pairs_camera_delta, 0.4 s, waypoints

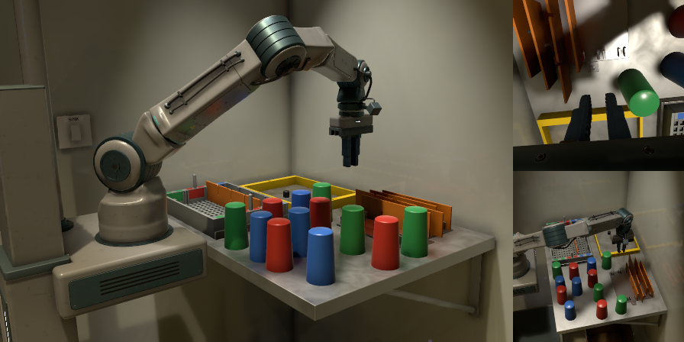R 245 -24 1297, 2 98 21, -84 14 -53, 15. Base. Camera 413, -3 -98 -21

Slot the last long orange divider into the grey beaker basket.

position x=+77 y=+4 z=-21 rotation rx=+0.2 ry=+0.2 rz=-0.3 | base forward=+0 left=+0 turn_left=+0.0
